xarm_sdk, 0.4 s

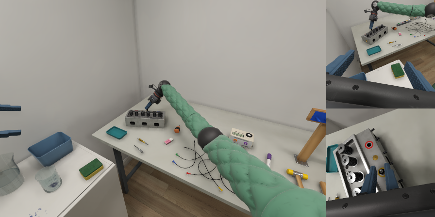R 1089 -97 94, 14 59 -80, 81 -53 -25, 18. L 687 417 329, 45 -81 -39, -88 -33 -33, 110. Camera 153 -14 635, 84 -18 -51, -21 -98 1
right.set_servo_cartesian([1089.4, -96.5, 93.8, -162.7, -33.5, 47.1])
right.set_gripper_position(138)
left.set_servo_cartesian([687.4, 416.7, 328.5, -139.3, -59.4, -105.8])
left.set_gripper_position(850)

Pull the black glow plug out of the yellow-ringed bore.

right.set_servo_cartesian([1090.1, -96.9, 96.9, -165.8, -29.7, 31.1])
right.set_gripper_position(161)
left.set_servo_cartesian([687.0, 416.9, 328.6, -139.3, -59.4, -105.9])
